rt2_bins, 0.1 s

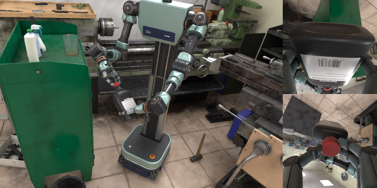R 516 -85 1144, 27 76 -60, -96 14 -25, 30, tips 0 -23 145, 12 24 146, -12 24 146. L 562 45 1036, -21 -79 -58, 95 -30 6, 109, tips 0 64 146, 12 -61 147, -12 -62 147. Camera 1430 471 1776, -78 -32 -54, -44 89 10

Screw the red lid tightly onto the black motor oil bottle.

0 128 129 127 128 128 128 225 128 128 128 128 128 128 128 128 128 128 128 128 128 128 128 64 128 128 128 128 128 128 128 128 128
